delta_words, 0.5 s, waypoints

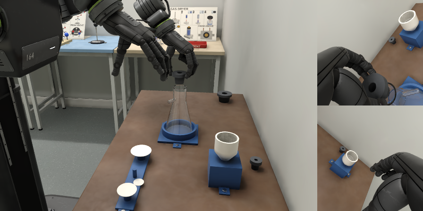R -39 152 504, 0 100 0, 99 0 -17, 81, tips 13 -10 103, 18 89 104, 3 90 105, -11 90 102, -24 88 86. L 58 223 727, 0 100 0, -91 0 42, 38, tips 14 -13 104, 20 -63 105, 5 -64 105, -8 -36 47, -18 -35 43. Camera 425, 0 41 91, 100 1 0

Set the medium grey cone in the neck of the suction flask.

R right 0 tipaway 0 L away 2 tipaway 0 close 15t500492499i500503500m500504499r500500500l500500500
